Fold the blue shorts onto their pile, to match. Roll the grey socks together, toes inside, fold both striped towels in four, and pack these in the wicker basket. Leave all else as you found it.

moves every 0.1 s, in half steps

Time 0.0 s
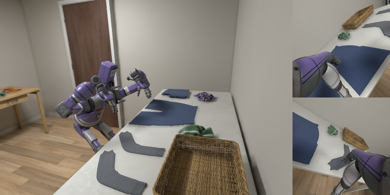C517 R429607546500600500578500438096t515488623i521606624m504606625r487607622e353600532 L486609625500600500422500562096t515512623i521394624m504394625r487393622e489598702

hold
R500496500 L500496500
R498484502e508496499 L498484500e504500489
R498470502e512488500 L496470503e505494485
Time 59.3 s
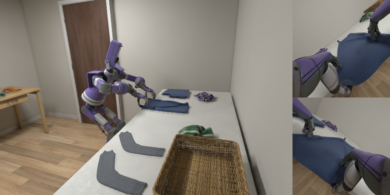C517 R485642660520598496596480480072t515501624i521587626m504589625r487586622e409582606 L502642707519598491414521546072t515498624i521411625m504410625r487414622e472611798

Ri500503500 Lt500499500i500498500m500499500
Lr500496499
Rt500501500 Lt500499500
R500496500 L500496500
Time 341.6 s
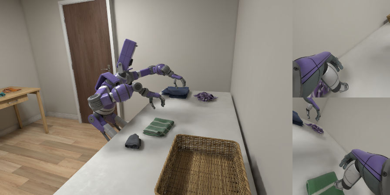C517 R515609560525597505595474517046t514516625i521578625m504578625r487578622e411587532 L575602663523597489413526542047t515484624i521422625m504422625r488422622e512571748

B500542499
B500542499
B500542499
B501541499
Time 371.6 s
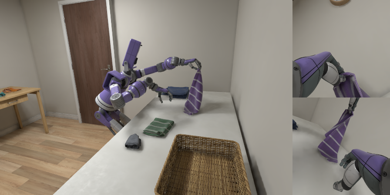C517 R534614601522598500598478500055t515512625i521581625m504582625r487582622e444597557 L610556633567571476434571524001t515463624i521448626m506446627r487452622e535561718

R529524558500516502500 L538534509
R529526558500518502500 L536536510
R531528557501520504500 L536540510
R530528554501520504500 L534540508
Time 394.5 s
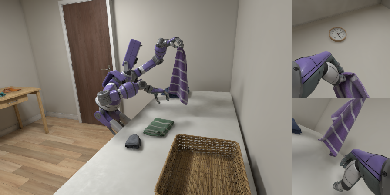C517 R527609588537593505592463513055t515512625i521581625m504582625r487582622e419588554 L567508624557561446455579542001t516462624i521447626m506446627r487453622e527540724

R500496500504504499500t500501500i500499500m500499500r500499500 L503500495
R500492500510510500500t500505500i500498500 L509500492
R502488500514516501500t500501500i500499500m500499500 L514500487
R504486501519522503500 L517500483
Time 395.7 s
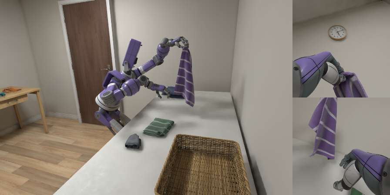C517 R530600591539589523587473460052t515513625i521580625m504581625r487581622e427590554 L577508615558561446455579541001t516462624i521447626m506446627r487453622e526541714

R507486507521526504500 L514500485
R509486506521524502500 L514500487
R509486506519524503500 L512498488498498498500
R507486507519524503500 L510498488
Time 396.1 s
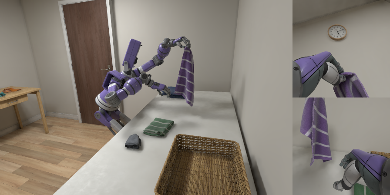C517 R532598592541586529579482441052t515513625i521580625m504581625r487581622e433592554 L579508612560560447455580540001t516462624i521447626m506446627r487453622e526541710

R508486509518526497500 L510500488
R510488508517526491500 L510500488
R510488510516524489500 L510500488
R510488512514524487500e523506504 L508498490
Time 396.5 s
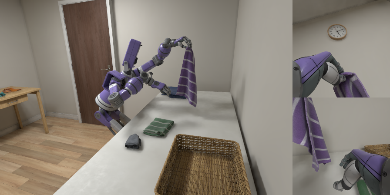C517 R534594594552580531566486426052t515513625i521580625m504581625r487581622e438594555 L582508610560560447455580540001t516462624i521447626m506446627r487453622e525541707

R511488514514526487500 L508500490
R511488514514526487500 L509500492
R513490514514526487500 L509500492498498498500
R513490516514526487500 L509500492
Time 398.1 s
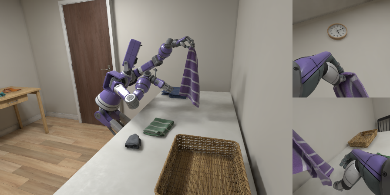C517 R544587603582555515518500402052t515513625i521580625m504581625r487581622e466602568 L586508606562559447456581538001t516462624i521447626m506446627r487453622e523541700

L500500500
hold
hold
hold
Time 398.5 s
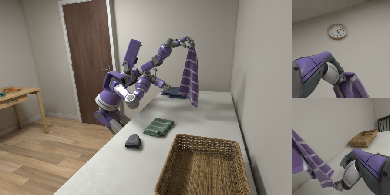C517 R544587603582555515518500402052t515513625i521580625m504581625r487581622e466602568 L586508606562559447456581538001t516462624i521447626m506446627r487453622e524541700

hold
hold
hold
hold
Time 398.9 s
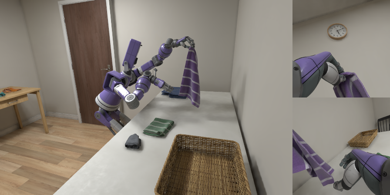C517 R544587603582555515518500402052t515513625i521580625m504581625r487581622e466602568 L586508606562559447456581538001t516462624i521447626m506446627r487453622e524541700

hold
hold
hold
hold
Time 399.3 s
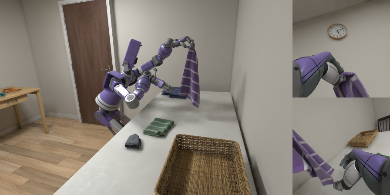C517 R544587603582555515518500402052t515513625i521580625m504581625r487581622e466602568 L586508606562559447456581538001t516462624i521447626m506446627r487453622e523541700

hold
hold
hold
hold
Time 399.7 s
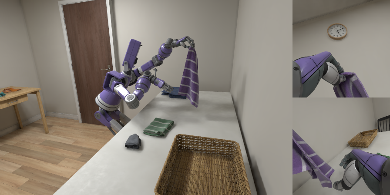C517 R544587603582555515518500402052t515513625i521580625m504581625r487581622e466602568 L586508606562559447456581538001t516462624i521447626m506446627r487453622e524541700

hold
hold
hold
hold
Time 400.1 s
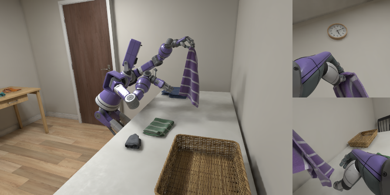C517 R544587603582555515518500402052t515513625i521580625m504581625r487581622e466602568 L586508606562559447456581538001t516462624i521447626m506446627r487453622e524541700

hold
hold
hold
hold
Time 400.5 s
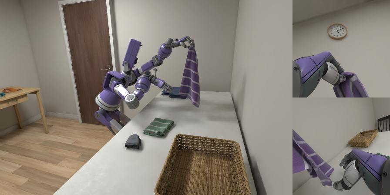C517 R544587603582555515518500402052t515513625i521580625m504581625r487581622e466602568 L586508606562559447456581538001t516462624i521447626m506446627r487453622e524541700

hold
hold
hold
hold
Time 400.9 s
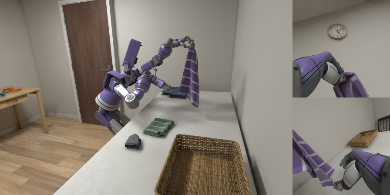C517 R544587603582555515518500402052t515513625i521580625m504581625r487581622e466602568 L586508606562559447456581538001t516462624i521447626m506446627r487453622e524541700

hold
hold
hold
hold
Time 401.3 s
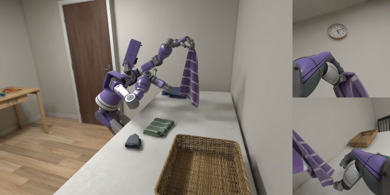C517 R544587603582555515518500402052t515513625i521580625m504581625r487581622e466602568 L586508606562559447456581538001t516462624i521447626m506446627r487453622e524541700

hold
hold
hold
hold
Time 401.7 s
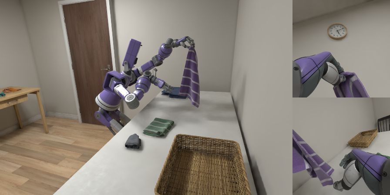C517 R544587603582555515518500402052t515513625i521580625m504581625r487581622e466602568 L586508606562559447456581538001t516462624i521447626m506446627r487453622e524541700

hold
hold
hold
hold
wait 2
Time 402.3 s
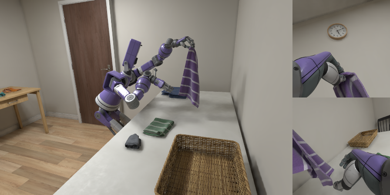C517 R544587603582555515518500402052t515513625i521580625m504581625r487581622e466602568 L586508606562559447456581538001t516462624i521447626m506446627r487453622e524541700

hold
hold
hold
hold
R508506499e497496496
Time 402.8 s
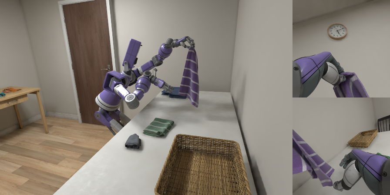C517 R544587603582555515518500402052t515513625i521580625m504581625r487581622e466602568 L586508606562559447456581538001t516462624i521447626m506446627r487453622e524541700

R516512499
R524518498
R528522499
R533522500
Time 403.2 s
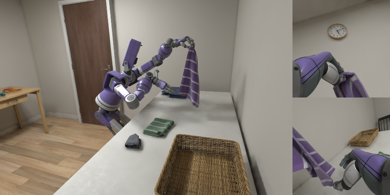C517 R548591603582555515518500402052t515513625i521580625m504581625r487581622e467602568 L586508606562559447456581538001t516462624i521447626m506446627r487453622e524541700

R533524502
R535524502
R533524500
R533522502
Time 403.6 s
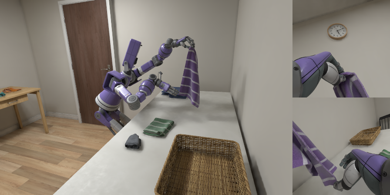C517 R555596603582555515518500402052t515513625i521580625m504581625r487581622e469605571 L586508606562559447456581538001t516462624i521447626m506446627r487453622e523541700

R533522504
R533522504e512504510
R533522504e512504510
R529518505e512504512
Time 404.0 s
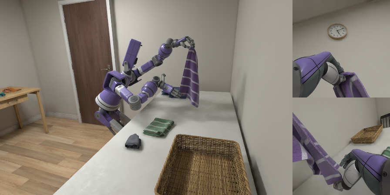C517 R562600604582555515518500402052t515513625i521580625m504581625r487581622e471606573 L586508606562559447456581538001t516462624i521447626m506446627r487453622e523541700

R525516506e510506512
R519514505e508504509
R515510503
hold
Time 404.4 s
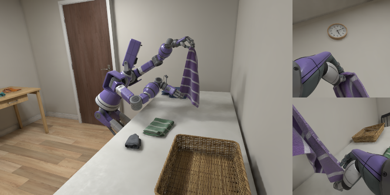C517 R567603605582555515518500402052t515513625i521580625m504581625r487581622e473607575 L586508606562559447456581538001t516462624i521447626m506446627r487453622e524541700

hold
R500500500
hold
Rt500502500i500497500m500497500r500497500
Rt500504500i500495500m500495500r500495500
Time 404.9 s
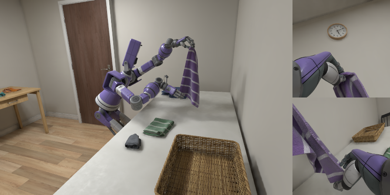C517 R567603605582555515518500402052t515513625i521580625m504580625r487581622e473607575 L586508606562559447456581538001t516462624i521447626m506446627r487453622e524541700

Rm500495500r500495500
Rt500505500i500495500m500495500r500495500
Rt500505500i500495500m500495500r500494500
Ri500495500m500495500r500494500
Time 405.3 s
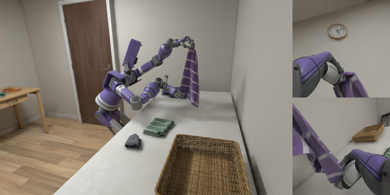C517 R567603605582555515518500402040t515519625i521573625m504574625r487574622e473607575 L586508606562559447456581538001t516462624i521447626m506446627r487453622e524541700

Rt500505500i500495500m500495500r500494500
Rt500505500i500495500m500495500r500494500
Rt500505500i500495500m500495500r500494500
Rt500505500i500495500m500495500r500494500
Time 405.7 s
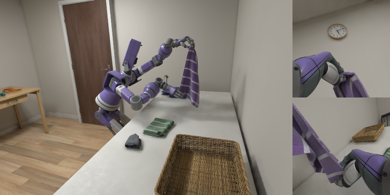C517 R567603605582555515518500402028t515524625i521567625m504568625r487567622e473607575 L586508606562559447456581538001t516462624i521447626m506446627r487453622e524541700

Rt500505500i500495500m500495500r500494500
Rt499506500i500495500m500495500r500494500
Rt499506500i500495500m500495500r500494500
Rt500506500i500495500m500495500r500494500
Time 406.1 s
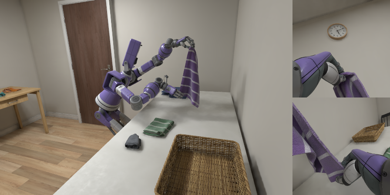C517 R567603605582555515518500402016t515530625i521561625m504562625r487559622e473607575 L586508606562559447456581538001t516462624i521447626m506446627r487453622e524541700

Rt500506500i500495500m500495500r500494500
Rt500506500i500495500m500495500r500494500
Rt500506500i500494500m500495500r500494500
Rt500506500i500494500m500495500r500494499
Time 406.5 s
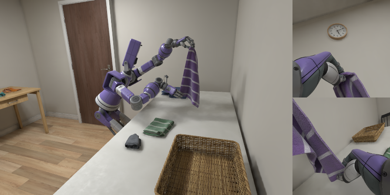C517 R567603605582555515518500402003t515537625i521556626m504556626r487552622e473607575 L586508606562559447456581538001t516462624i521447626m506446627r487453622e524541700

Rt500506500i500494500m500494500r500495499
Rt500508499i500493499m500494500
Rt500509499i500492498m500494500
Rt501513496i499491497m500497498
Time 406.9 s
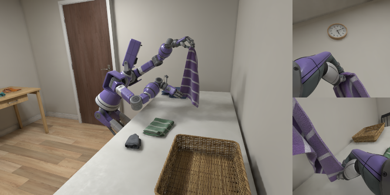C517 R567603605582555515518500402000t515537626i521553626m504551627r487547621e473607575 L586508606562559447456581538001t516462624i521447626m506446627r487453622e524541700

Rt503530488i498482493m501492495
Rt505546478i496473487m501486492
Rt506549474i497471485m501485492
hold
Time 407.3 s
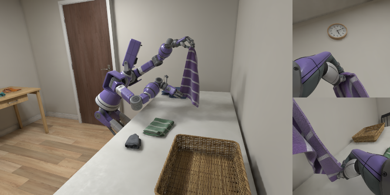C517 R567603605582555515518500402000t515540626i522552626m506551627r487547621e473607575 L586508606562559447456581538001t516462624i521447626m506446627r487453622e524541700

R502502500
hold
R502502502m500484491
hold
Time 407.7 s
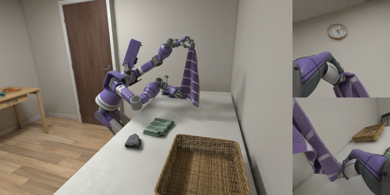C517 R567604605582555515518500402000t515540626i522552626m505551627r487547621e474607575 L586508606562559447456581538001t516462624i521447626m506446627r487453622e524541700

hold
hold
hold
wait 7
R498492498498496502500 L501506516503500504500
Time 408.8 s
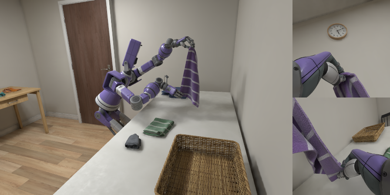C517 R567604605582555515518500402000t515541626i522552626m503548626r487547621e474607576 L586509606561559447456581539001t516462624i521447626m506446627r487452622e524541700

R493482497497492507500 L500516535503498508500e511498537
R487470496494486511500 L500526555506496509500
R483462495493482516500 L498532569510494512500
R481458493493482518500 L497538576511494514500
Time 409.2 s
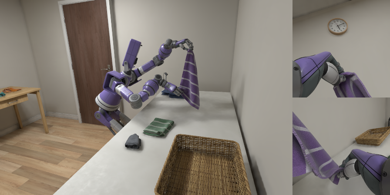C517 R565598604575562520528498404000t515541626i522552626m503548626r487547621e473603573 L586514618559566453449575541001t515462624i521447626m506446627r487453622e527542710

R481458493493482516500 L495538574511494514500
R479458494491480516500 L495542576513494514500
R479460496491480518500e493458483 L495542574513494514500e503506564
R479462496489480516500 L492542570511494514500
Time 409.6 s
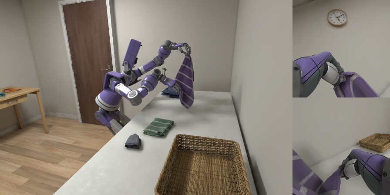C517 R560589603564572526541496409000t515541626i522552626m503548626r487547621e472596569 L584523634554574460440567544001t515463624i521448626m506446626r487453622e529544724

R477462494488480514500 L490542571509494515500
R475462494486478515500 L490544571507494517500
R477462496484478515500 L490546571505494517500
R477462498482478513500 L488546567505494517500
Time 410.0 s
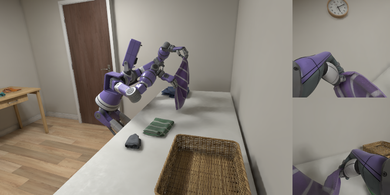C517 R554582603552581527555492417000t514542626i522552626m503548626r487547621e470589567 L582533648547581466431558544001t515463624i521448626m506446626r487453622e529548737

R475462496482478513500 L488548567507494515500e492518558
R471464497482478513500 L486550568507494515500e488516559
R471466499484478513500 L483548566505494517500
R473468499482476513500 L483548566505494517500
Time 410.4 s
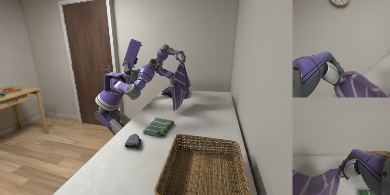C517 R548575602540588523569488428000t514542626i522552626m503548626r487547621e469582566 L578543662539587471423548542001t515463624i521448626m506446626r487453622e527552749

R473472499482476513500 L481546564505494517500
R472476501482476513500 L479546563507494517500
R470478503482476511500 L476542559505496517500
R468480504483476509500 L476542557506496519500
